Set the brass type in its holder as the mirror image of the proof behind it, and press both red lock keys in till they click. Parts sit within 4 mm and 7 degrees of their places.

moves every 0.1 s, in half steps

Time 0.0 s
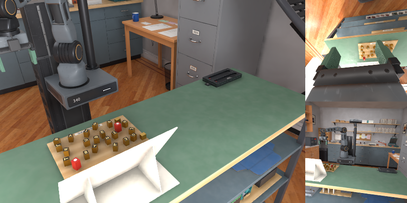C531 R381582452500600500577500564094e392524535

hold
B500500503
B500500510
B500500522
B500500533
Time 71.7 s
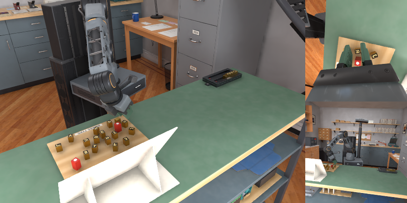C531 R473630446527586542584500445025e445541494

R502516500
R500530502
R500530502
R500524500
R500516500
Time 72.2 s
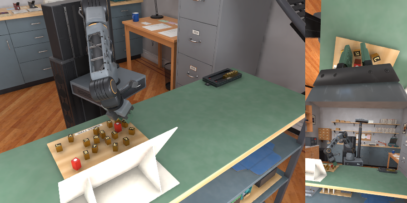C531 R473636446527586542584500446025e445543492

R500508500500502500475
hold
hold
hold
hold
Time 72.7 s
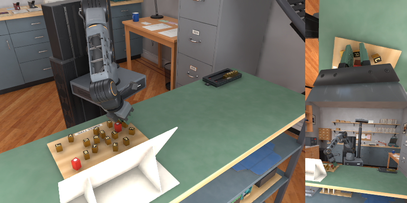C531 R473637446528586542583500445019e445543492

hold
R500496500
R500474500
R504448504
R531434523500502500500
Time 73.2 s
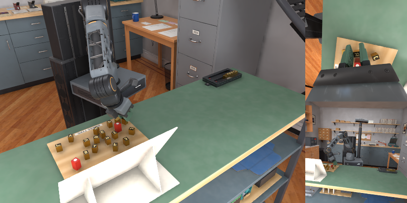C531 R474631447528587542583500445019e445541494

R561438548500504500500
R586460567500506500500
R597484578500508500500
R601496582500508500500
R601498582500508500500
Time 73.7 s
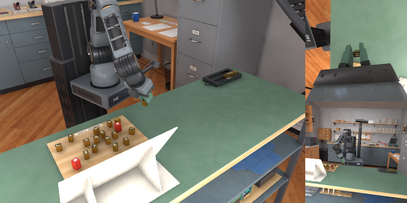C531 R496622465529587540580500440019e450533509

R601500580502510498500
R603500581502510498500
R601500582500510500500
R601500582500508500500
R603500579500508498500
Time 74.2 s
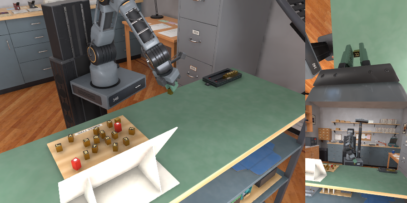C531 R523622487532587537575501434019e458531518

R603500579500510498500
R603500581500510498500
R603500581502508498500
R603500581502508500500
R603502581500510500500
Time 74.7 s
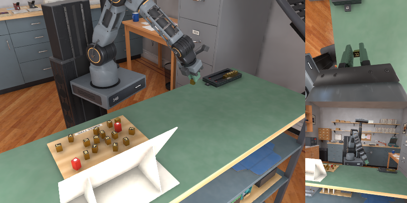C531 R550622510535587535569501428019e468534525

R603502581500510498500
R603500581500508498500
R603500581500508498500
R603502579500510498500
R601508580500510498500
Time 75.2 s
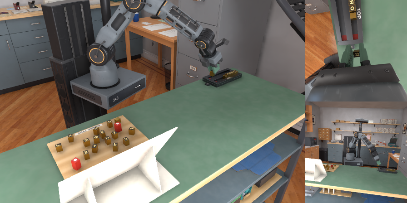C531 R577622532538587531563500422019e483541532

R594514574502508500500
R572526555502506500500
R546534533500504498500
R522524516
hold
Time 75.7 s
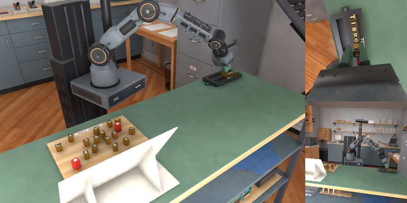C531 R593628546540587530559500420019e495552537

hold
hold
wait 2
R500512502
R500524502
R502528502
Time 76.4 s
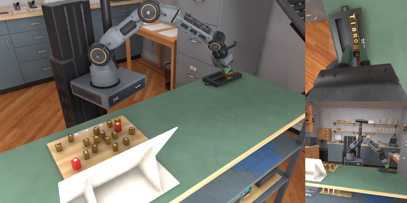C531 R593631546540587530559500420019e496553537

R502522502500502500500
R502518502
R500516500
R500510500
hold
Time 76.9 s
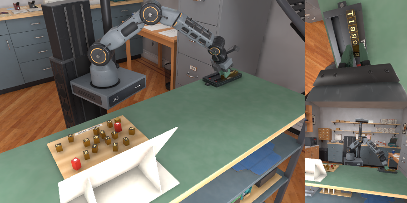C531 R594636546540587529559500419019e498555537

hold
hold
R500500500500500500510
R500500500500500500506
hold
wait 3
